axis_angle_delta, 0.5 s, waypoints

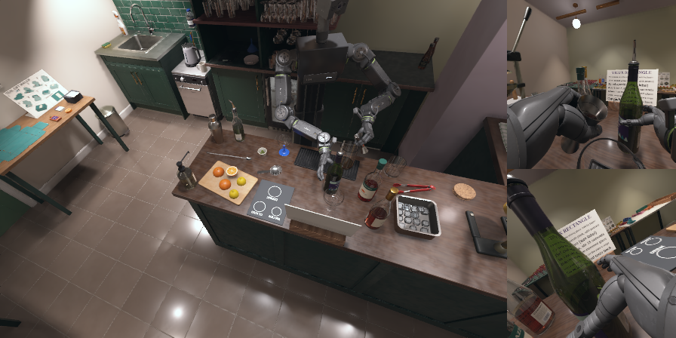R 706 -9 137, 78 53 -33, 57 -82 2, 81, tips 12 -23 96, 18 106 93, 4 108 93, -10 109 89, -24 100 76. L 576 128 209, 45 -60 -66, -89 -28 -34, 5, tips 13 -28 104, 20 -48 105, 5 -44 104, -9 -36 47, -18 -36 43. Base. Camera 1430 -316 1141, -61 -8 -79, 0 99 -10

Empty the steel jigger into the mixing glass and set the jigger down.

right position: -3.8 -2.7 2.0; rotation: -0.25 0.70 -0.67 0.1; thumb: 0.1 0.0 0.0; index: 0.0 -0.5 0.3; middle: 0.0 -0.6 0.4; ring: 0.0 -0.6 0.6; little: 0.1 -0.1 0.2
left position: 0.0 0.0 0.0; rotation: 0.57 0.42 0.71 0.1; gripper: 0.0; thumb: 0.2 -1.0 -0.2; index: -0.2 0.7 -0.3; middle: 0.0 0.1 -0.1; ring: 0.0 0.0 0.0; little: 0.0 0.0 0.0
base: 0.0 0.0 0.0
